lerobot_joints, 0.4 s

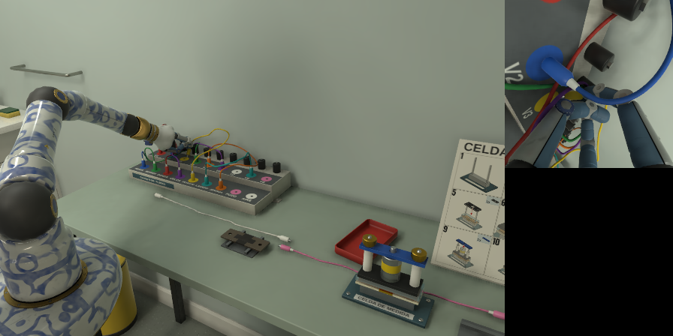R joints -49 64 -35 69 -44 25 98, 766 228 91, 80 -28 -53, 49 -18 85, 8, tips 0 21 118, 7 -6 139, -5 -1 138. Torso joints 537. Base. Camera -261 -752 626, 75 52 -41, 55 -83 -5
{"j1.pos": -49.3, "j2.pos": 64.0, "j3.pos": -35.4, "j4.pos": 68.7, "j5.pos": -44.4, "j6.pos": 24.7, "j7.pos": 98.3, "grip.pos": 5, "thumb_x.pos": 0.0, "thumb_y.pos": 21.3, "thumb_z.pos": 117.6, "index_x.pos": 7.0, "index_y.pos": -6.1, "index_z.pos": 139.3, "middle_x.pos": -4.7, "middle_y.pos": -0.6, "middle_z.pos": 138.5, "t1.pos": 536.6, "forward.pos": 0.0, "left.pos": 0.0, "turn_left.pos": 0.0}

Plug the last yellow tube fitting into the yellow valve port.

{"j1.pos": -49.0, "j2.pos": 62.4, "j3.pos": -34.9, "j4.pos": 69.0, "j5.pos": -44.2, "j6.pos": 25.2, "j7.pos": 96.8, "grip.pos": 10, "thumb_x.pos": 0.0, "thumb_y.pos": 21.4, "thumb_z.pos": 117.5, "index_x.pos": -10.7, "index_y.pos": -6.0, "index_z.pos": 127.3, "middle_x.pos": 9.6, "middle_y.pos": -5.1, "middle_z.pos": 129.2, "t1.pos": 536.6, "forward.pos": 0.1, "left.pos": -0.1, "turn_left.pos": 0.0}
